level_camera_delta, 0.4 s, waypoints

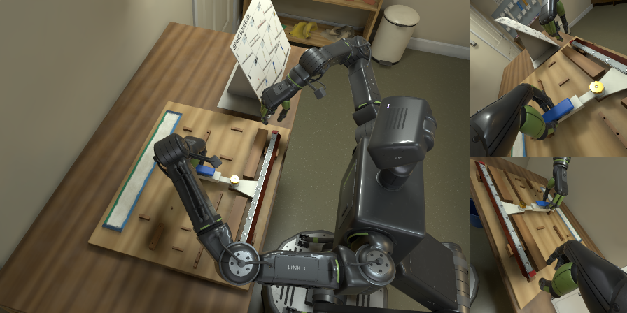R 152 860 809, 0 100 -1, -95 0 -30, 18, tips 15 24 124, 16 70 125, 6 43 74, -10 40 66, -21 39 60. L -79 869 627, -1 100 0, -28 0 -96, 22, tips 15 -27 124, 23 -64 125, 6 -64 125, -10 -43 56, -22 -41 51. Base. Camera 945, 3 79 61, 100 -4 0

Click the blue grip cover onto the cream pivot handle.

R500500500500500500499t500500500i500500500m500499500r500500499l500500499 L501503500501501500485t502484495i499508497m499507498r500501500l500500500 B500500500
